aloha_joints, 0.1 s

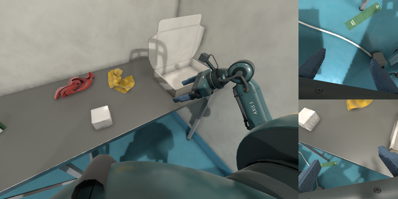R joints 3 38 19 128 -109 89 -21, 419 -277 975, 54 51 -67, 68 -73 -1, 110. L joints -27 53 -59 72 -76 -21 -41, 57 398 489, 37 -4 -93, -11 -99 0, 84. Torso joints 386. Base. Camera 105 -27 1315, 65 -23 -72, -33 -94 0
[-0.472, 0.919, -1.025, 1.264, -1.326, -0.375, -0.722, 0.76, 0.049, 0.657, 0.325, 2.233, -1.894, 1.552, -0.361, 1.00, 0.386, 0.000, 0.000, 0.000]

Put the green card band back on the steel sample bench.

[-0.472, 0.918, -1.025, 1.264, -1.327, -0.375, -0.721, 0.76, 0.050, 0.657, 0.324, 2.234, -1.895, 1.553, -0.360, 1.00, 0.386, -0.001, 0.010, -0.122]
